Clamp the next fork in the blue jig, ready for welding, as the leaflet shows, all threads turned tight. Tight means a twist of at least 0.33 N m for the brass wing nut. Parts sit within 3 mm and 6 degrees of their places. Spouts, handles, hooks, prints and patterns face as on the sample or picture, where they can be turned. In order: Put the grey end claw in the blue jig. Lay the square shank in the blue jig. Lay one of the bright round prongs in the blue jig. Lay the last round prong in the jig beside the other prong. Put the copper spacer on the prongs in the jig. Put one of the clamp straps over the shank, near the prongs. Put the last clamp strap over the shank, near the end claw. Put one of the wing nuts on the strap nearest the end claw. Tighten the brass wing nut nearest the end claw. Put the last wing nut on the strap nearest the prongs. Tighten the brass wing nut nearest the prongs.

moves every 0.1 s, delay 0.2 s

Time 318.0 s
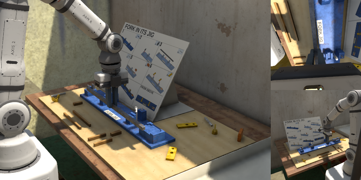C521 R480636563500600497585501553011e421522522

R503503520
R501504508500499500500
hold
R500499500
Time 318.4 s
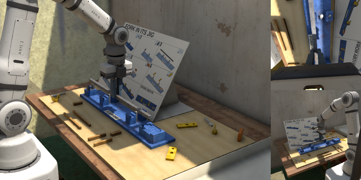C521 R482636576499600498583502555011e426524527

hold
hold
R500502500
R499506500
R499510500
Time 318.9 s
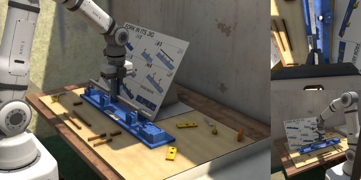C521 R482636576499600498583502556011e426524527

R500510500
R500510500
R500510500
R499510500
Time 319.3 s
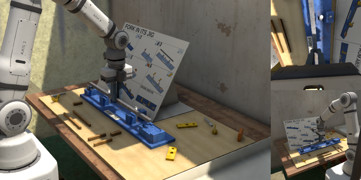C521 R482640576499600498583502556011e428525529

R498508501
R497504504501500500500
R497501505
R497499504
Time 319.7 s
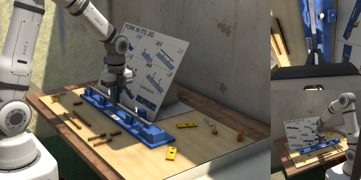C521 R482644577499600498583502556011e430526531

hold
hold
R498500503500500500515
hold
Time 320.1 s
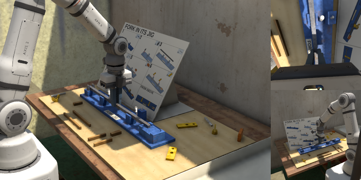C521 R481645577499600499583502556011e429526531

hold
hold
hold
R500500499
R500496500
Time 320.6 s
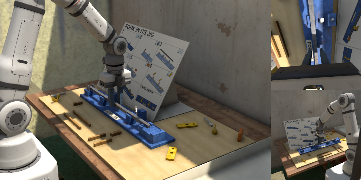C521 R481645578499600499583502556026e429526531

R500487499
R494478504500495500504
R483472513500487500500
R470477523500477500500
